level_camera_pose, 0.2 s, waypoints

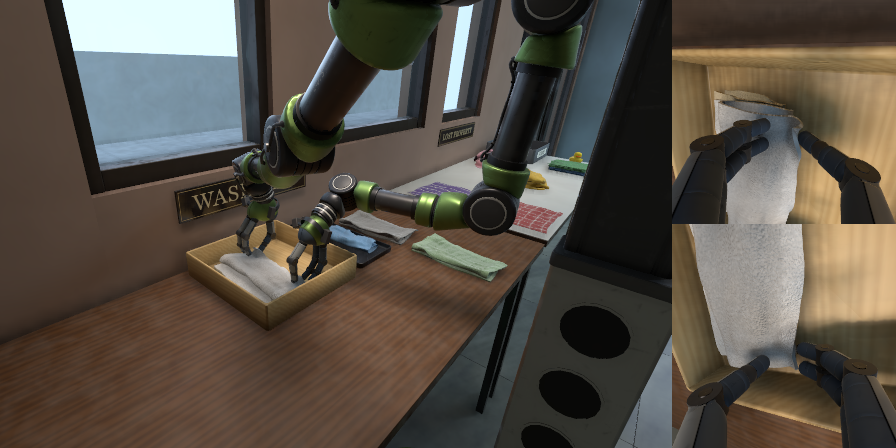R -64 494 787, -25 94 -23, 63 34 70, 30, tips 0 -24 146, 12 23 147, -12 23 147. L -210 494 921, -23 95 -20, 64 31 70, 30, tips 0 24 146, 12 -23 147, -12 -24 147. Base. Camera 546, 2 41 91, 100 -4 0
R484623447475594477563534570030t500500500i500500500m500500500 L447624480477595480564531570030t500500500i500500500m500500500 B500500500

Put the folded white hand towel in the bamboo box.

R484620448475594476563534570030 L447620480477595480564531570030t500501500
